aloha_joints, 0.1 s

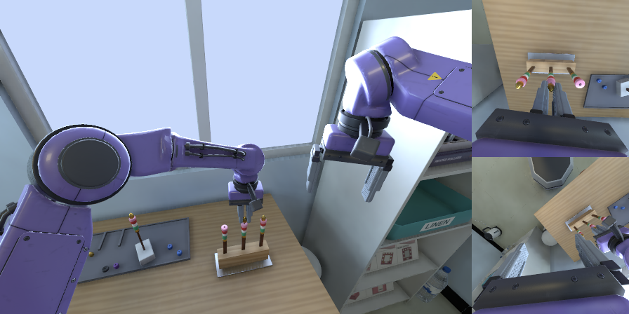R joints 140 24 69 80 90 124 -172, 478 -100 449, 0 0 -100, 0 100 0, 94. L joints 136 6 31 81 -7 -74 71, 559 99 229, 0 -1 -100, -30 95 -1, 13. Torso joints 719. Base. Camera 138 22 699, 83 21 -51, 24 -97 0
[2.367, 0.097, 0.538, 1.415, -0.117, -1.299, 1.247, 0.14, 2.438, 0.425, 1.199, 1.397, 1.567, 2.173, -3.007, 1.00, 0.719, 0.000, 0.000, 0.000]

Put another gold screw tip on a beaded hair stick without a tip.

[2.358, 0.095, 0.535, 1.419, -0.125, -1.283, 1.243, 0.00, 2.439, 0.425, 1.199, 1.398, 1.567, 2.173, -3.007, 1.00, 0.719, 0.000, 0.000, 0.000]
